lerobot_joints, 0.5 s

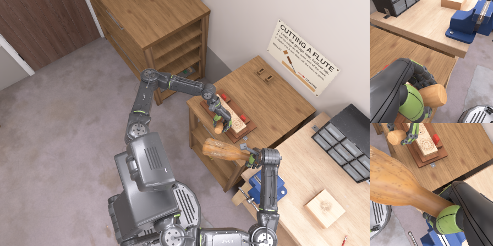R joints 89 25 -76 88 92 -89 21, 466 -49 1076, -39 -19 -90, 62 66 -41, 0, tips 14 47 121, 21 45 124, 5 43 121, -13 47 122, -27 47 108. L joints 71 64 -77 103 105 -54 13, 448 194 985, -36 -39 -85, -86 49 15, 28, tips -8 -22 121, 22 -63 124, 4 -68 125, -12 -72 122, -27 -68 109. Torso joints 466. Base. Camera 95 -263 2278, 14 39 -91, 93 -38 -2
{"right_j1.pos": 89.5, "right_j2.pos": 25.4, "right_j3.pos": -76.2, "right_j4.pos": 88.3, "right_j5.pos": 92.4, "right_j6.pos": -89.0, "right_j7.pos": 21.0, "right_grip.pos": 0, "right_thumb_x.pos": 14.4, "right_thumb_y.pos": 47.2, "right_thumb_z.pos": 120.6, "right_index_x.pos": 21.4, "right_index_y.pos": 45.4, "right_index_z.pos": 123.7, "right_middle_x.pos": 4.7, "right_middle_y.pos": 42.9, "right_middle_z.pos": 121.4, "right_ring_x.pos": -12.7, "right_ring_y.pos": 46.6, "right_ring_z.pos": 121.6, "right_little_x.pos": -26.9, "right_little_y.pos": 47.3, "right_little_z.pos": 108.3, "left_j1.pos": 70.9, "left_j2.pos": 64.1, "left_j3.pos": -77.4, "left_j4.pos": 103.1, "left_j5.pos": 105.2, "left_j6.pos": -54.0, "left_j7.pos": 12.7, "left_grip.pos": 30, "left_thumb_x.pos": -7.5, "left_thumb_y.pos": -22.4, "left_thumb_z.pos": 120.7, "left_index_x.pos": 21.6, "left_index_y.pos": -63.4, "left_index_z.pos": 123.8, "left_middle_x.pos": 4.2, "left_middle_y.pos": -68.2, "left_middle_z.pos": 125.2, "left_ring_x.pos": -11.6, "left_ring_y.pos": -72.0, "left_ring_z.pos": 122.2, "left_little_x.pos": -27.2, "left_little_y.pos": -67.8, "left_little_z.pos": 109.2, "t1.pos": 465.5, "forward.pos": 0.0, "left.pos": 0.0, "turn_left.pos": 0.0}

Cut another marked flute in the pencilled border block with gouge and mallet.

{"right_j1.pos": 89.3, "right_j2.pos": 25.6, "right_j3.pos": -75.8, "right_j4.pos": 88.0, "right_j5.pos": 93.3, "right_j6.pos": -89.0, "right_j7.pos": 20.8, "right_grip.pos": 0, "right_thumb_x.pos": 24.2, "right_thumb_y.pos": 81.7, "right_thumb_z.pos": 99.4, "right_index_x.pos": 16.4, "right_index_y.pos": 12.3, "right_index_z.pos": 99.6, "right_middle_x.pos": 5.3, "right_middle_y.pos": 35.6, "right_middle_z.pos": 117.4, "right_ring_x.pos": -12.8, "right_ring_y.pos": 46.6, "right_ring_z.pos": 121.7, "right_little_x.pos": -26.7, "right_little_y.pos": 46.6, "right_little_z.pos": 108.1, "left_j1.pos": 70.9, "left_j2.pos": 64.3, "left_j3.pos": -77.4, "left_j4.pos": 103.6, "left_j5.pos": 104.9, "left_j6.pos": -53.9, "left_j7.pos": 13.1, "left_grip.pos": 14, "left_thumb_x.pos": 6.1, "left_thumb_y.pos": -57.3, "left_thumb_z.pos": 110.8, "left_index_x.pos": 20.8, "left_index_y.pos": -51.3, "left_index_z.pos": 119.4, "left_middle_x.pos": 4.3, "left_middle_y.pos": -57.0, "left_middle_z.pos": 120.8, "left_ring_x.pos": -11.4, "left_ring_y.pos": -66.3, "left_ring_z.pos": 121.1, "left_little_x.pos": -27.2, "left_little_y.pos": -64.8, "left_little_z.pos": 109.2, "t1.pos": 465.7, "forward.pos": 0.3, "left.pos": 0.4, "turn_left.pos": 0.0}
